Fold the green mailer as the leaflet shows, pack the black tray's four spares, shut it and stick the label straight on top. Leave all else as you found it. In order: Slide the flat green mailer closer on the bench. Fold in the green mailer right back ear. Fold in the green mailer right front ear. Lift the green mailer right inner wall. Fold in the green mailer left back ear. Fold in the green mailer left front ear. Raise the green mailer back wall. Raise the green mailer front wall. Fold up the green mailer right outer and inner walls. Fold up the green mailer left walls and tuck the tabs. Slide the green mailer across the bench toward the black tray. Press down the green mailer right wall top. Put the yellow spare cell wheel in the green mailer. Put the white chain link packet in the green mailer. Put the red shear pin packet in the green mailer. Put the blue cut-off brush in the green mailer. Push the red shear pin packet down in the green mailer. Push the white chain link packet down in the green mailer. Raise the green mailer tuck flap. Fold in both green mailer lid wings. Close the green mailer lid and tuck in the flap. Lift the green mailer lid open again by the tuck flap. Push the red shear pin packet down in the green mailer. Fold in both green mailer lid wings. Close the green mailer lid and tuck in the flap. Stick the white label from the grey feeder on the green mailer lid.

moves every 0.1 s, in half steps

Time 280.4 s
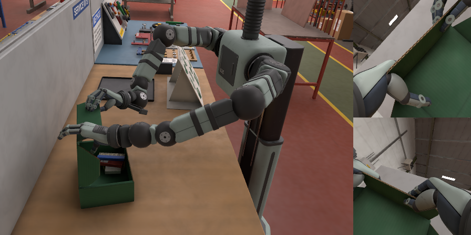C530 R437622471441532426461408490000t513531604i518540605m505542605r489543602e491583560 L433632440434574512574567494081t515508602i518411604m503410605r489410602e549588432

L508496496t502499501
L510496493t502499500
L513496491t502499501
L513494489t500498501
L513494485t502499501
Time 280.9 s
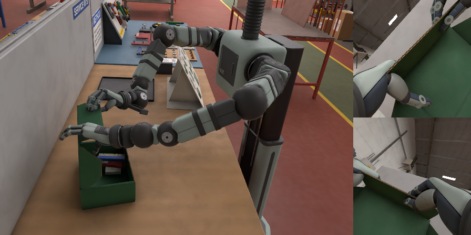C530 R438622470442533425461408490000t514532604i518540605m505542605r489543602e491583560 L434632440434574511574567494081t515508602i518411604m503410605r489410602e550587432

L515492483
Rt505536478m500488493 L515492483t501499500
L515492481t502498500
L515492479t500498500
L513492479
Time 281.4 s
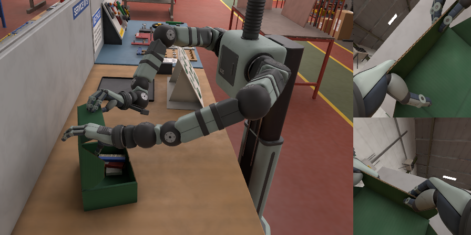C530 R439621469443532425461408490000t514532604i518541605m503542605r489543602e492583559 L436632438434575509575566494081t515508602i518411604m503410605r489410602e552587431

Lt502499501
L511494483t502499500
Lt501499501
Lt499498501
Lt501498501
hold
Lt501498500
Lt502498500
Lt501498500
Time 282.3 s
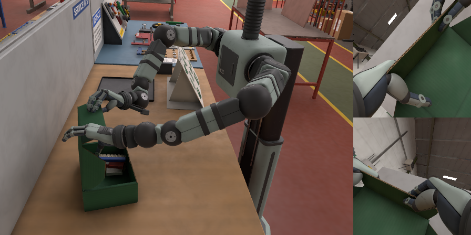C530 R439621469443532425461408490000t515532604i518541605m503542605r489543602e492583559 L437632438435575508575566494081t515508602i518411604m503410605r489410602e552586431

Lt500498500
hold
Lt498499500
Lt502500501
hold
Lt502499501
hold
Lt498497500
Lt501498500
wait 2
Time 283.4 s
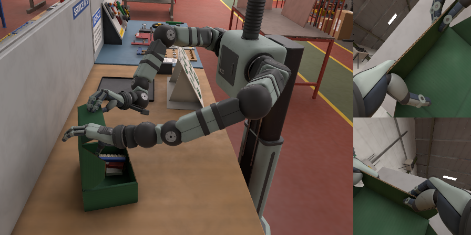C530 R439621469443532425461408490000t515532604i518541605m503542605r489543602e492583559 L437632438435575508575566494081t515507602i518411604m503410605r489410602e552586431

Lt500499501
Lt498499500
Lt502499500
hold
Lt502499501
Lt500499501
Lt498498501
hold
Lt511502500
Lt523513493
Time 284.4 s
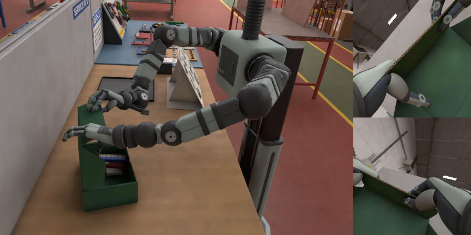C530 R439621469443532425461408490000t515532604i518541605m503542605r489543602e492583559 L437632438435575508575566494081t518511602i518411604m503410605r489410602e552586431

Lt519519490
Lt506516491
Lt496509496
Lt494503499
Lt498501500
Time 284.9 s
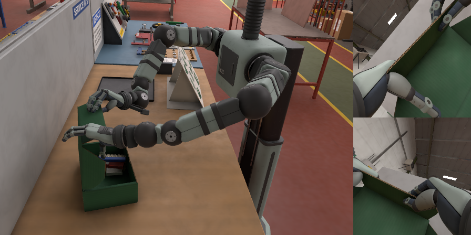C530 R439621469443532425461408490000t515532604i518541605m503542605r489543602e492583559 L437632437435575508575566494081t522528594i518411604m503410605r489410602e552586431

hold
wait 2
Li501490496m500489498r499489496
Li502490495m500483494r498484493
Li502491496m500483494r498484492
Li502490494m500486494r498485491
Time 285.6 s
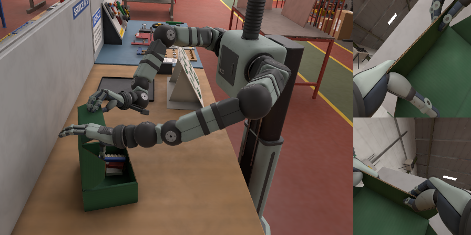C530 R439621469443532425461408490000t515532604i518541605m503542605r489543602e492583559 L437632437435575508575566494081t520528595i520400599m503393600r488393595e552586431

Li501490493r499490493
Lm500493497
Li500494495m500494497
Li501494495m500494497
Li501494495
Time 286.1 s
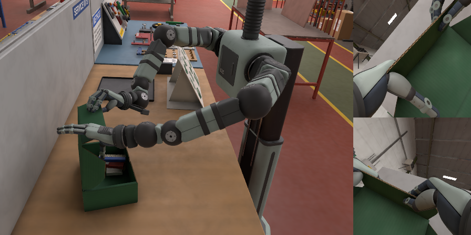C530 R439621469443532425461408490000t515532604i518541605m503542605r489543602e492583559 L437632437435575508575566494081t520528595i520393594m503381595r487386589e552586431

Li501494495
Li500494495
Li500494495
L509494485510506503500
L511496485510506497500i500499499
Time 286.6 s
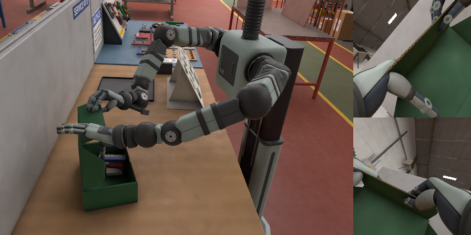C530 R439621469443532425461408490000t515532604i518541605m503542605r489543602e492583559 L437632438435576508576565494081t520528595i521386589m503380594r487386589e552586431

L515500485513504489500
L515500487515504487500e506506496
L517502487515506485500e504502498
L517502487515506485500e498500500
L515502487513504485500
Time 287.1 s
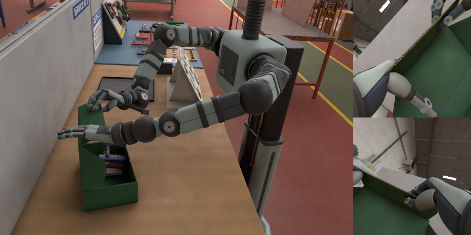C530 R439621469443532424461408490000t515532604i518541605m503542605r489543602e492583559 L439634438448584512585553497081t521528595i521387590m503380594r487386589e552583431

L515502487513504485500
L517500487515504487500
L513498487512504493500
hold
hold
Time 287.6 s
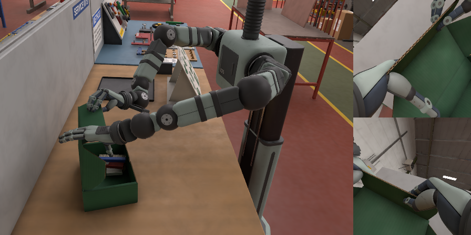C530 R439621469443532424461408490000t515532604i518541605m503542605r490543602e492583559 L440635439456589515590544498081t521528595i521387590m503380594r487386589e551581432

R487504521 L511496487512506503500
L513494487512510505500
R485504523 L513494487512512505500
R482504525 L513494485514514505500
R480504525502506500500 L513492485514514505500
